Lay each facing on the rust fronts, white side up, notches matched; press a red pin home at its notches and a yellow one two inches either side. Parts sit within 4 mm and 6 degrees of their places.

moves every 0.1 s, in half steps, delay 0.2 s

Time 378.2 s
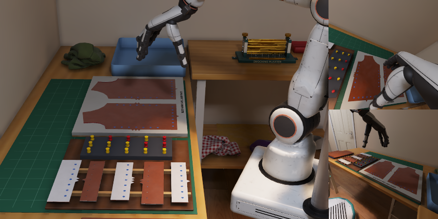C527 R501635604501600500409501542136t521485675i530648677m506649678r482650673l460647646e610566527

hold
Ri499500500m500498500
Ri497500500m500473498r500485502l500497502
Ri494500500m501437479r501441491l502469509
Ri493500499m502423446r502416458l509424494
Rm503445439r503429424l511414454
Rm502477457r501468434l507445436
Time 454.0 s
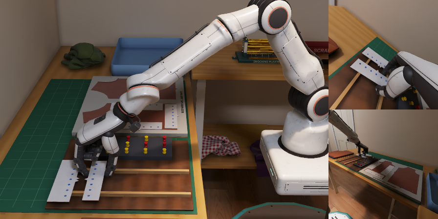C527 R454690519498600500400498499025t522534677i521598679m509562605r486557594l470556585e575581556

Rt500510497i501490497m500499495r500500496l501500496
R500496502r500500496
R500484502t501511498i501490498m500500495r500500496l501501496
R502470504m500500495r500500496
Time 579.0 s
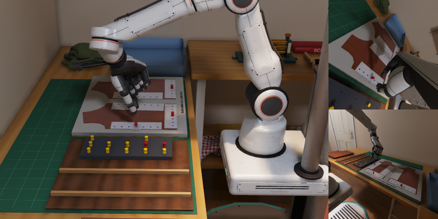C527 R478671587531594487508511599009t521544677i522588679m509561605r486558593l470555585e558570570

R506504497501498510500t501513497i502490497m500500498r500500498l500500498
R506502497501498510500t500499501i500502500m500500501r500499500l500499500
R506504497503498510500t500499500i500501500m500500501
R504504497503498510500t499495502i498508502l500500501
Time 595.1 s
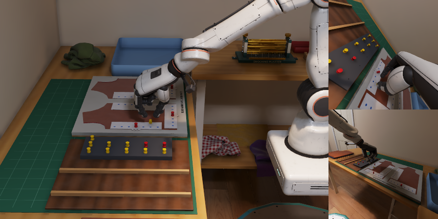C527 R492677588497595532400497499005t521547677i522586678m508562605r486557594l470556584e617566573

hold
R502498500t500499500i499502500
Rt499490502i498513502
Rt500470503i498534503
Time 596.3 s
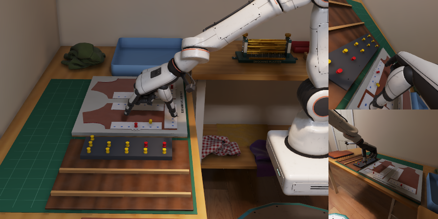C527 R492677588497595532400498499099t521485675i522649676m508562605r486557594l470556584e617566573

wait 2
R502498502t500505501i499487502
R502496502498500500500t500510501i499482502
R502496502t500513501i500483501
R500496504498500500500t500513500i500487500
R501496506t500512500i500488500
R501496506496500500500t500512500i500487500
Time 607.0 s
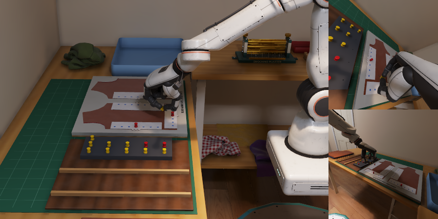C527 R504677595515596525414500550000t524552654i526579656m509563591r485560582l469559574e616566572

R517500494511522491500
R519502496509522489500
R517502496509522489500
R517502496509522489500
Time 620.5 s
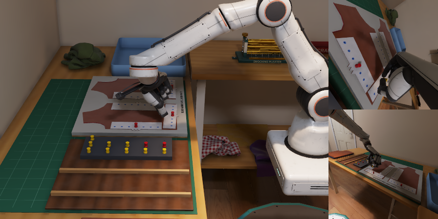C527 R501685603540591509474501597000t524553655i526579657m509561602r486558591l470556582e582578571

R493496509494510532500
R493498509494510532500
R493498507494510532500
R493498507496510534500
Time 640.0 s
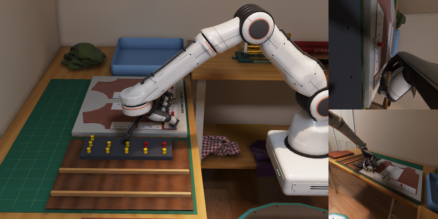C527 R512689599574559533459500591000t524551655i526581657m509564589r486561580l468560573e567591563

Rm500497510r500499506l501498505
Rm500499510r500499504l502497508
Rm500500508r500496506l502497505
Ri500500499r500498506l501498504
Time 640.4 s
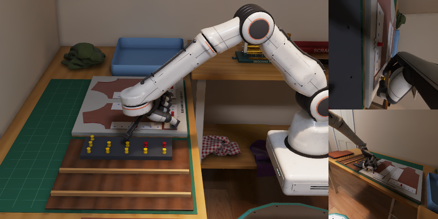C527 R513689599574559533459500591008t524545655i525588657m509561598r486560585l469558577e567590563

Rr500498505l500500503
Rm500500502r500500503
Rr500500503l501500502
Rr500500502
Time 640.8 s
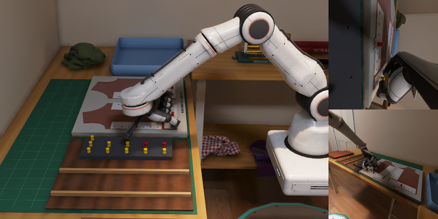C527 R513689599574559533459500591009t524545655i525589657m509562604r486557592l469556583e567590563

hold
R500498500
R494490497
R487478494
R483466494497500506500
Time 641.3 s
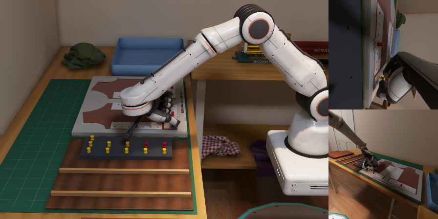C527 R512688599574559533459500591009t524545655i525589656m509561605r486557594l470555585e567591563

R485460494494500513500
R492456497491500521500
R500460500489500525500
R506462503486500529500
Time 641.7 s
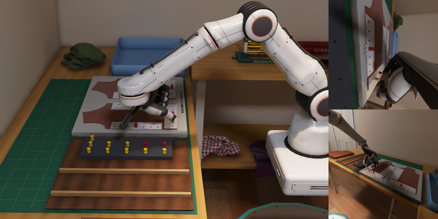C527 R508681597568566531459499591009t524545655i525589656m509561605r486557594l470555585e571586563

R506464503486500529500
R504466502489500525500
R504472500491500521500
R504480500494500515500
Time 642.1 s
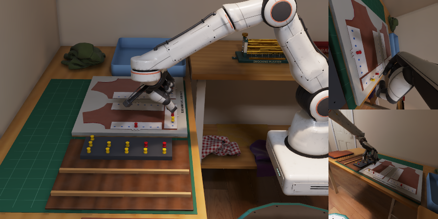C527 R508674597553581524459500591009t524545655i525589656m509561605r486557594l470555585e585577567

R504484502495500509500
R502492502497500506500
hold
R502498500
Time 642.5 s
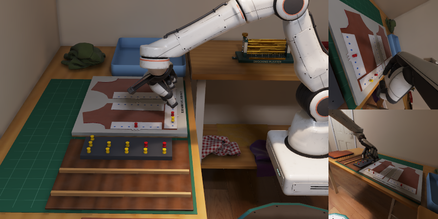C527 R508671597546586521459500591009t524545655i525589656m509561605r486557594l470555585e591574568

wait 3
Rt501499501i500502503
Rt501490510i498514514
Rt500471521i496536522
Rt500453520i497549516
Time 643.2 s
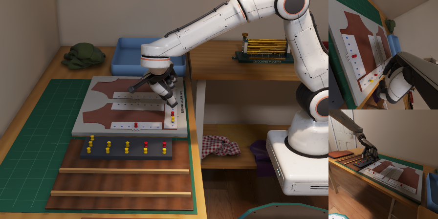C527 R508671597546586521459499591014t525542658i524594662m509561605r486557594l470555585e591574568

Rt498452509i500540504
Rt497469499
Rt497486497i500507498
Ri500507498
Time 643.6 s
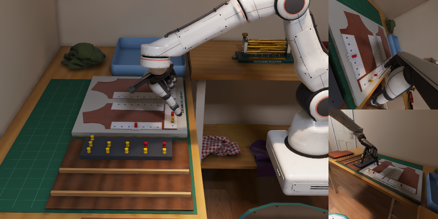C527 R508671597546586521459499591092t523489676i522642678m509562605r486557594l470555585e591574568

hold
Ri500503499
hold
Rt501510502i500495502
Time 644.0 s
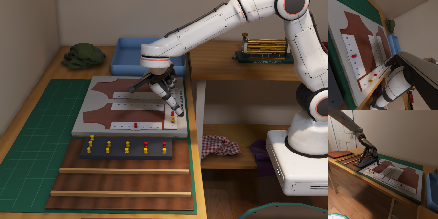C527 R508671597546586521459499591100t521484675i522648676m509562605r486557594l470555585e591574568

R504496500t501516502i500489502
R506496501498496502500t500515501
R506496501498492504500t500510500i500490500
R506496503498492504500t499510500i499489500
R506496501498490504500t500511500i500489500
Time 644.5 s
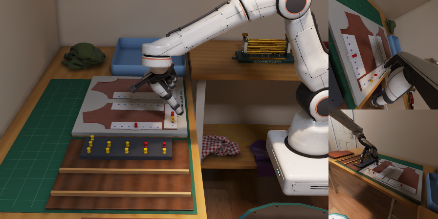C527 R508671597544587522456500590076t522501677i522636678m509562605r486557594l470555585e593573568

R508496501495488505500t500511500i500489500
R508494501495486505500t500509500i500490500
R510496503495486505500t500509500i500489500
R510498503495484507500t500508500i500489500
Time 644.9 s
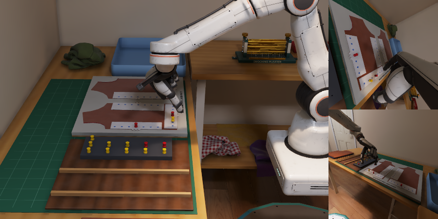C527 R509670597540589523449501586056t521514677i521621678m509562606r486557594l470555585e599570569

R510496503495482507500t500509500i500489500
R510496501493482507500t500509500i500488500
R510496501493484507500t500509500i500487500
R510496503493484505500t500510500i500487500
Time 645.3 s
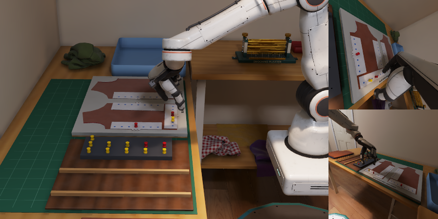C527 R511671598532592524438502578038t521525677i521607678m509562605r486557594l470555585e608568571

R510498503493484505500t500511500i500487500
R510498503493482507500t500511500i500487500
R510498503493482505500t500512500i500493500
R510498503493484505500t500503499i500495499
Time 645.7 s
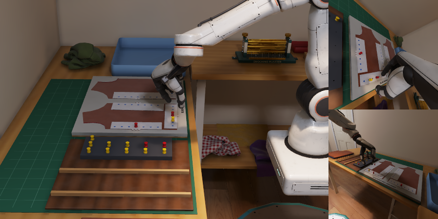C527 R512671598526594523428503569018t521537677i522591679m509561605r486557594l470555585e617566572

R508500503493484505500t501514496i502485495m500500497r500501497l500500498
R508500503491482505500t500503500i500499500m499500500r500501500l500499500
R508502503491484505500t500507498i501494498m500500499r500500499l500500499
R508502503491484505500t501514496i502488496m500500496r500500497l500501497
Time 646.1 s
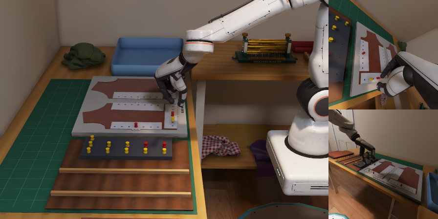C527 R513671598520596521419504559000t522549675i523579676m509562604r486558592l470555584e625565573

R508502503492482503500t499500500i500502500m500500501r500500501l500501500
R506502503494482503500t499494502i498510503r500500502
R506504503493484505500
R506504503492484503500l501500501
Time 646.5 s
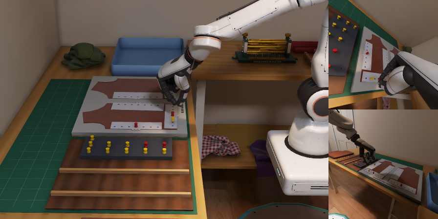C527 R514672599515597518412505547000t521551675i523580676m509562605r486557593l469556583e631565573

R506504503490482503500
R504504502490482503500
R503504504492484501500
R503504504492484501500
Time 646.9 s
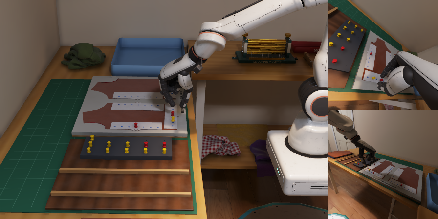C527 R515673599511599513406506534005t521547676i522585678m509562606r486557594l470556584e635565572

R506504503492482503500
R504504502492484503500
R504504502492484501500
R502506502492482499500
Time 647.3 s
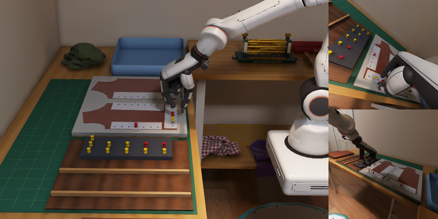C527 R516674599508599508403506522005t521547676i522585678m509562606r486557594l470556584e636566571

R502504502492484499500
R502504502492486501500
R502504502492486501500
R502504502494488499500
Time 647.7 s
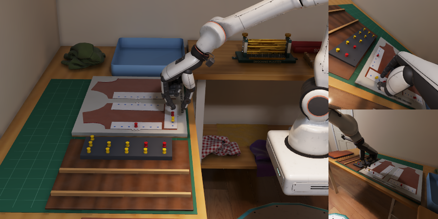C527 R516675599508600504401507509005t521547676i522585678m509562606r486557594l470556584e634565571

R502506502494490499500
R502508502496492500500
R500510500
R500512500
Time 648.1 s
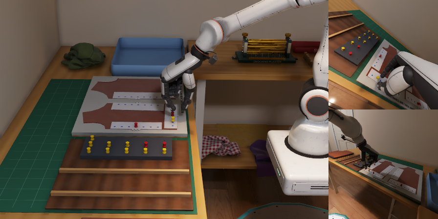C527 R516677599508600500400508501005t521547676i522585678m509562606r486557594l470556584e631565572

R502512500
hold
hold
hold
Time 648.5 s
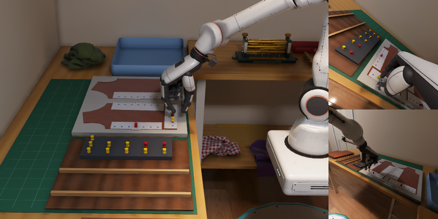C527 R516679599508600500400508501005t521547676i522585678m509562606r486557594l470556584e630565572

R500506500
R500514500500498502500
R500516498
R500514500
R500518500
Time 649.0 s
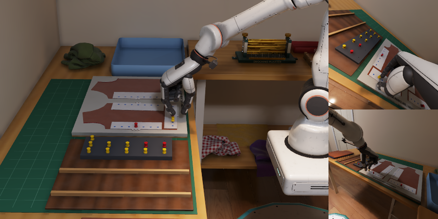C527 R516682599507600500400507500005t521547676i522585678m509562606r486557594l470556584e629565573

R502526500
R504522500
R504514500i499504501
Ri499506502
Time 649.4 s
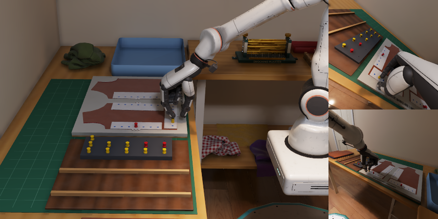C527 R515684599506600500400506500004t521547676i523582677m509562606r486557594l470556584e627565573

hold
R506512499i499507502
R504500498i499508502
R500486498
R479478489i499507502
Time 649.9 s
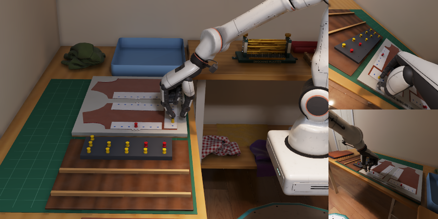C527 R516683599506600500400506500005t521547676i522584677m509562606r486557594l470556584e628565573

R454474478502500500500i499500500
R431480467504500502500i500497499
R418482460505500507500i500496499
R415488457505500509500
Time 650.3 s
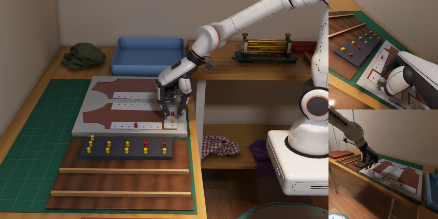C527 R509679596507600501400507500008t521547676i521590679m509562606r486557594l470556584e624565574

R411488457505500509500
R409492455505500507500
R411496455505500509500
R413498455503500508500
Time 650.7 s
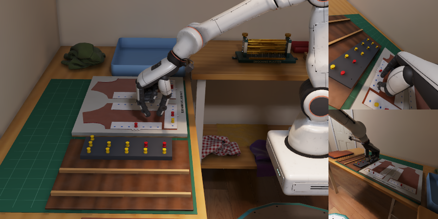C527 R489677587503600505400503500006t521547676i522587678m509562606r486557594l470556584e611567575

R415498457503500508500
R411500457505500509500
R415502457505500507500
R415504455505500507500
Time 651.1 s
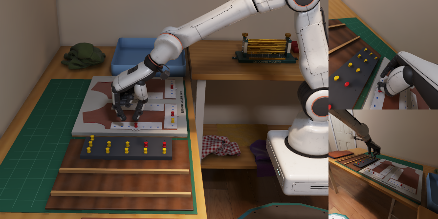C527 R469677578499600509400499500006t521547676i522587678m509562606r486557594l470556584e595571574

R419506458503500508500
R430510465
R445514475502500504500
R467520486
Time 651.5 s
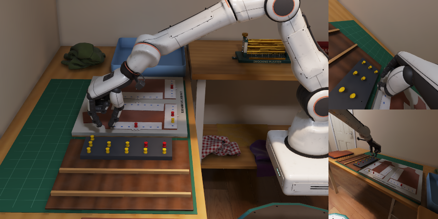C527 R450679568496599512400496500006t521547676i522587678m509562606r486557594l470556584e581579570

R487524494
R500516502
hold
hold
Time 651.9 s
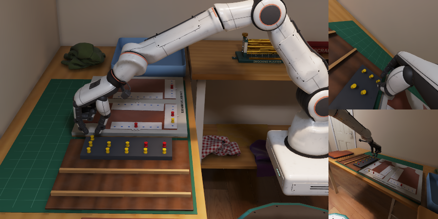C527 R444683565496599513400496500006t521547676i522587678m509562606r486557594l470556584e576582569

hold
hold
hold
R502504502
R502510502500498502500
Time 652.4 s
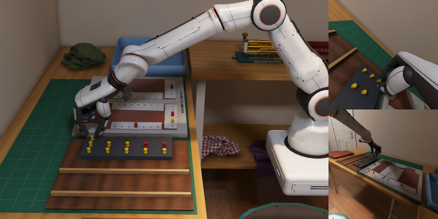C527 R444684566495599513400495500006t521547676i522587678m509562606r486557594l470556584e576582569

R502514502
R502512502
R502508500
hold
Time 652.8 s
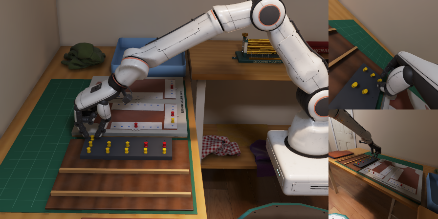C527 R444686566494599513400494499006t521547676i522587678m509562606r486557594l470556584e575583569

hold
Rt501500501
hold
R502500502498502498500
R502500500498502496500
hold
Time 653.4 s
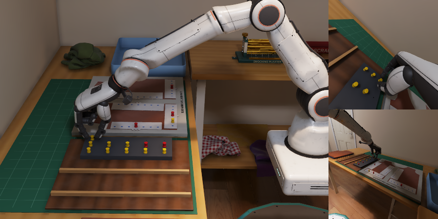C527 R444687566494599513400494499005t521548677i522587678m509562606r486557594l470556584e575583569

R502500500500500498500t501498501
hold
hold
R502498500t501497500
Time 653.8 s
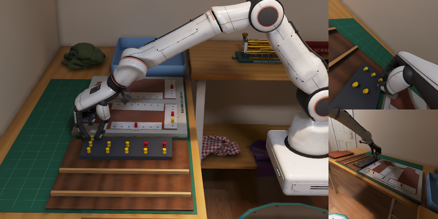C527 R444687566497599512400497500005t521548677i522587678m509562606r486557594l470556584e574583569

hold
Rt501497500
R502498502t501498500
hold
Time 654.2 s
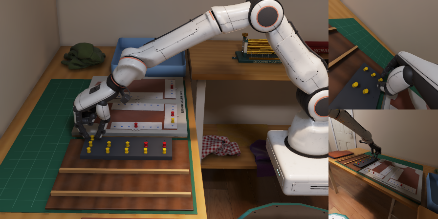C527 R444687566497599512400497500007t522546677i522587678m509562606r486557594l470556584e574583569

hold
Rt500502500i501496500
Rt499505500i501494500
Ri501494500
Rt499505500i500494500
Rt500505500i501494500
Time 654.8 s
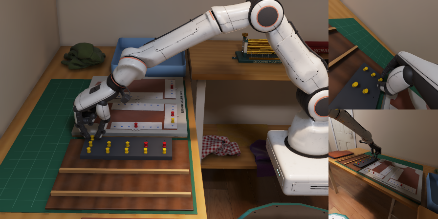C527 R444687566497599512400497500001t521549677i523582679m509562606r486557594l470556584e574583569

Rt500504499i500495498
R502498500t501511496i502488495m500500496r500500497l500500497
Rt502518493i503481492m500499495r500500496
Rt502520493i503480492r500500496l501500496
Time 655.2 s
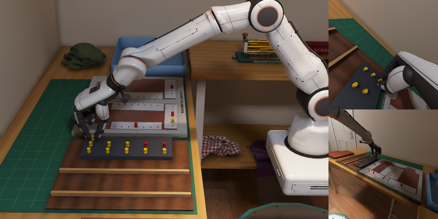C527 R444687566497599512400497500000t521551677i523579678m509562605r486557593l470556584e574583569

Rm500500495r500500496l501501496
Rm500500495r500500496
Rr500500496l501501497
Rm500500496r500501496l500501497
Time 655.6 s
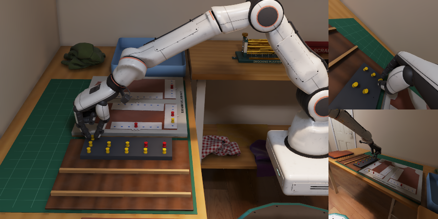C527 R444687566497599512400497500000t521552676i523579678m509562598r486557588l470557579e574583569

R502496502m500500496r499501496l500501497
R502484500
R502470500m500500496r499501496l500501497
R502462500
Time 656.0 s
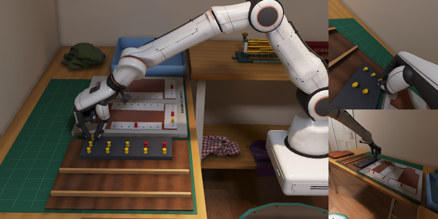C527 R444686566497599512400497500000t521552676i523579678m509562594r486558583l470558575e575583569

R502466502m500501497r500502498l500501498
R502478502
Rm500502498r500502499
hold
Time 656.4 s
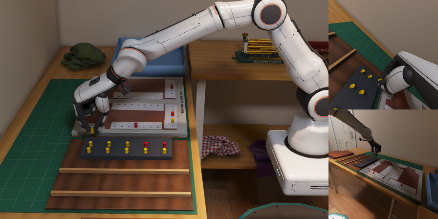C527 R444679566497599512400497500000t521552676i523579678m509563590r486559580l469559573e577582570

hold
R511486505
R523476511
R544472521
R563478532
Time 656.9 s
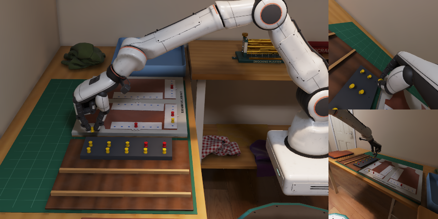C527 R445677567497599512400497500000t521552676i523579678m509564589r486560580l469559573e579580570

R580480540
R591486545
R595494548
R597500550500500498500
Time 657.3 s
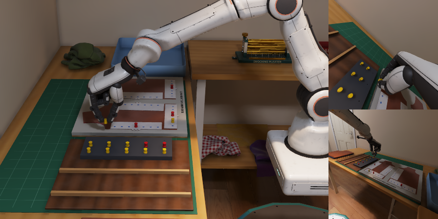C527 R460673573496599512400496500000t521552676i523579678m509564589r486560580l469559572e595572573

R597506548
R591512545
R580522542
R562530534
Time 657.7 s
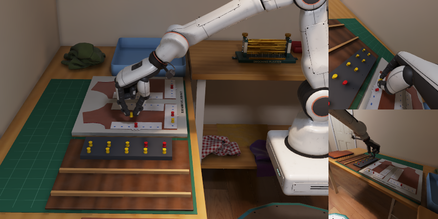C527 R481674584495599512400495500000t521552676i523579678m509564589r486560580l469559572e612567574

R536536519
R511532505
R502520500
hold
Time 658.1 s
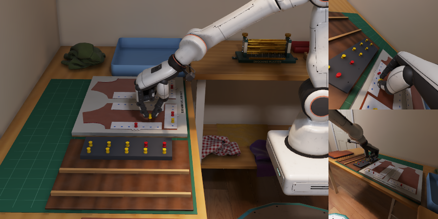C527 R492680589496599512400496500000t521552676i523579678m509564589r486560580l469559572e616566575

hold
hold
hold
R500502500
R500506500
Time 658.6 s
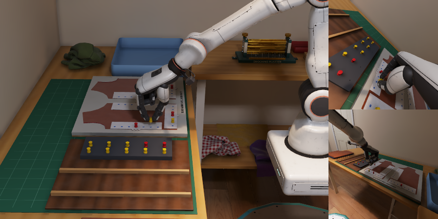C527 R492682589497599512400497500000t521552676i523579678m509564589r486560580l469559572e615566575

R500506502
R502504502
hold
hold
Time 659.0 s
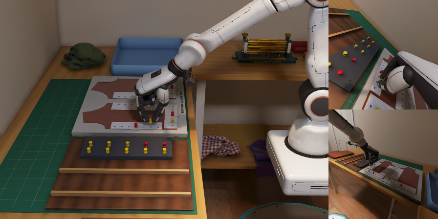C527 R491683589497599512400497500000t521552676i523579678m509564589r486560580l469559572e614566575

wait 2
R500500498
R500500498502498500500
R502502500
R502502500500500502500
